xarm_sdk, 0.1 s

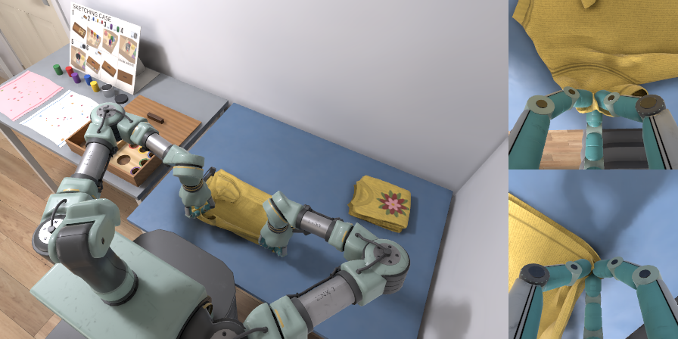R 397 -151 34, 0 -1 -100, -100 0 0, 2, tips 0 -11 143, 7 4 142, -7 4 142. L 365 116 75, 0 1 -100, 47 -88 0, 2, tips 0 10 143, 8 -4 143, -8 -3 143. Base. Camera -24 -304 1016, 53 30 -79, 50 -86 1
right.set_servo_cartesian([397.1, -151.1, 34.2, -179.7, -0.3, -90.3])
right.set_gripper_position(15)
right.move_thumb(0.0, -11.2, 143.4)
right.move_index(7.3, 4.1, 142.3)
right.move_middle(-7.1, 4.0, 142.1)
left.set_servo_cartesian([365.2, 116.1, 74.6, -179.8, -0.3, 28.2])
left.set_gripper_position(13)
left.move_thumb(0.0, 10.0, 143.3)
left.move_index(8.0, -3.7, 142.6)
left.move_middle(-8.0, -2.9, 142.8)
base.move(0.0, 0.0, 0.0)

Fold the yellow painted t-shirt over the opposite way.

right.set_servo_cartesian([403.0, -152.3, 37.0, -179.7, -0.3, -90.3])
right.set_gripper_position(60)
right.move_thumb(0.0, 6.6, 132.2)
right.move_index(-14.5, -7.8, 126.0)
right.move_middle(13.8, -8.1, 125.8)
left.set_servo_cartesian([387.5, 115.8, 83.4, -179.8, -0.4, 28.2])
left.set_gripper_position(76)
left.move_thumb(0.0, -7.9, 132.2)
left.move_index(-14.9, 8.3, 125.4)
left.move_middle(16.0, 9.0, 124.7)
base.move(0.2, 0.0, 0.0)
